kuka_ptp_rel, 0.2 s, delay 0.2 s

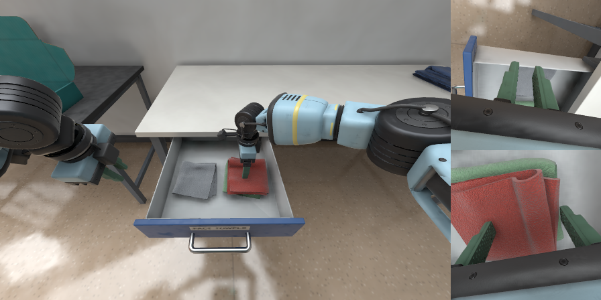R joints 128 12 -112 69 -78 72 -37, 603 -69 723, -3 1 -100, 100 2 -3, 90. L joints 122 62 -76 130 83 -94 -23, 460 263 872, 26 0 -97, 97 1 26, 20. Torso joints 282. Base. Head 0 46. Camera 232 0 1183, 70 0 -72, 0 -100 0

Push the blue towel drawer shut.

R: PTP_REL {A1 2.77, A2 1.80, A3 0.67, A4 4.42, A5 -0.48, A6 0.65, A7 2.56}
R: GRIP(93.5)
L: PTP_REL {A1 -0.44, A2 -3.45, A3 -0.32, A4 2.77, A5 -0.88, A6 -0.91, A7 5.97}
L: GRIP(10.5)
